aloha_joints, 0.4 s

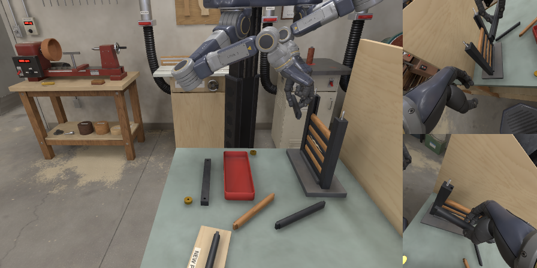R joints 71 61 -77 116 73 -76 -9, 422 -190 278, 0 0 -100, 69 73 0, 12, tips 15 32 124, 25 58 126, 7 59 125, -10 42 56, -22 42 51. L joints -14 106 -115 132 65 -92 149, 253 2 248, -1 0 -100, -100 0 1, 33, tips 15 -23 124, 23 -71 125, 6 -70 125, -10 -41 66, -22 -39 59. Torso joints 691. Base. Camera 945 -838 578, -78 42 -47, 48 87 -3
[-0.247, 1.846, -2.013, 2.303, 1.127, -1.602, 2.603, 0.34, 0.015, -0.023, 0.124, 0.023, -0.071, 0.125, 0.006, -0.070, 0.125, -0.010, -0.041, 0.066, -0.022, -0.039, 0.059, 1.237, 1.063, -1.345, 2.032, 1.276, -1.331, -0.152, 0.12, 0.015, 0.032, 0.124, 0.025, 0.058, 0.126, 0.007, 0.059, 0.125, -0.010, 0.042, 0.056, -0.022, 0.042, 0.051, 0.691, 0.000, 0.000, 0.000]

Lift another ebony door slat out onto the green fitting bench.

[-0.246, 1.848, -2.011, 2.304, 1.129, -1.602, 2.602, 0.35, 0.015, -0.023, 0.124, 0.023, -0.071, 0.125, 0.006, -0.070, 0.125, -0.010, -0.041, 0.065, -0.022, -0.039, 0.059, 1.576, 0.841, -1.694, 2.045, 1.021, -1.166, -0.274, 0.00, 0.017, 0.050, 0.118, 0.022, 0.046, 0.122, 0.005, 0.050, 0.121, -0.010, 0.041, 0.057, -0.021, 0.042, 0.051, 0.690, 0.000, 0.000, 0.000]
